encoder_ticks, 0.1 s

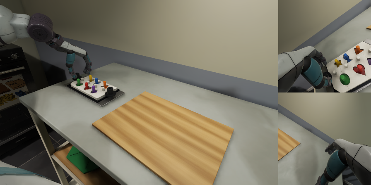R joints 10 66 83 126 80 -114 25, 383 -623 231, 1 1 -100, 94 -34 0, 119, tips 21 -14 152, 30 130 154, 6 130 155. L joints 148 58 -110 113 75 -54 42, 765 209 53, 0 0 -100, -94 34 0, 51, tips 27 -23 153, 34 -94 154, 9 -94 154. Torso joints 277. Camera 175 -281 362, 83 24 -51, 29 -96 3
2166,2805,2994,3480,2957,745,2332,119,21,-14,152,30,130,154,6,130,155,3728,2703,795,3334,2907,1432,2526,51,27,-23,153,34,-94,154,9,-94,154,277

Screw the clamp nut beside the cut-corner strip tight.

2166,2804,2993,3479,2956,746,2331,119,21,-14,152,30,130,154,6,130,155,3728,2717,796,3339,2913,1430,2513,54,22,-20,153,34,-94,154,9,-95,154,277
